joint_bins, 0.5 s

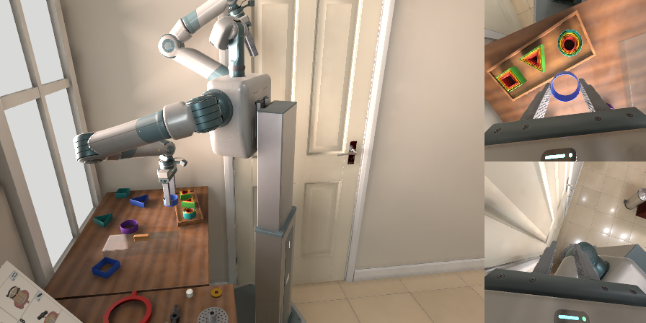R joints 114 -14 12 126 14 97 -16, 107 -314 736, -32 -26 -91, -63 77 0, 41. L joints 75 23 -113 125 -120 76 -54, 388 62 96, 1 0 -100, -30 95 0, 67. Torso joints 917. Base. Camera -437 1117 807, 36 -85 -38, -92 -39 -2

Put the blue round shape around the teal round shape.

128 128 128 128 128 128 128 83 109 115 115 154 99 148 170 132 128 128 128 128
